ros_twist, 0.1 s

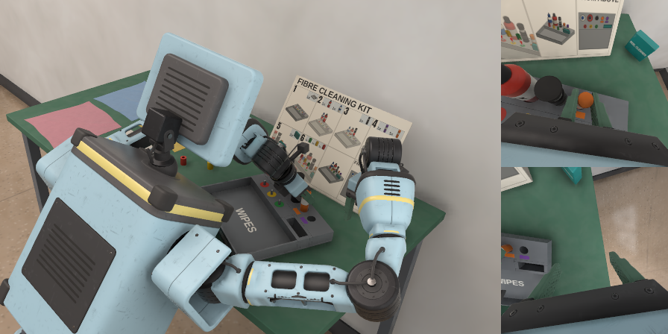R 466 -387 141, 0 0 -100, 0 -100 0, 89. L 515 -176 84, 61 -21 -77, -33 -94 -1, 23. Base. Camera -420 -804 920, 61 56 -56, 70 -71 6

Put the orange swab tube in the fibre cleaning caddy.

right_twist: {linear: {x: 0.000, y: 0.000, z: 0.000}, angular: {x: 0.00, y: 0.00, z: 0.00}}
right_gripper: {position: 0.089}
left_twist: {linear: {x: 0.000, y: -0.001, z: -0.017}, angular: {x: 0.00, y: 0.00, z: 0.00}}
left_gripper: {position: 0.000}
cmd_vel: {linear: {x: 0.000, y: 0.000}, angular: {z: 0.00}}
